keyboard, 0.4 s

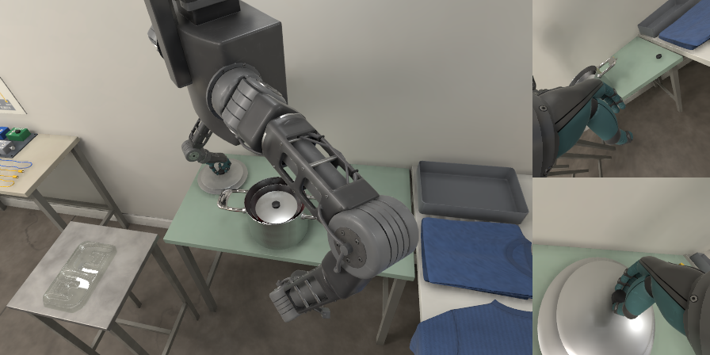R -340 1128 1181, -1 100 0, 86 0 51, 23, tips 14 27 124, 24 65 125, 7 66 125, -10 43 56. L 11 954 448, 0 100 -2, -25 -2 -97, 47, tips 15 -16 124, 24 -78 125, 7 -78 125, -10 -41 66. Base. Camera 1171, -8 71 70, 99 11 0

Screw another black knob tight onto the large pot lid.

R> d1 e3 x15 L> x1
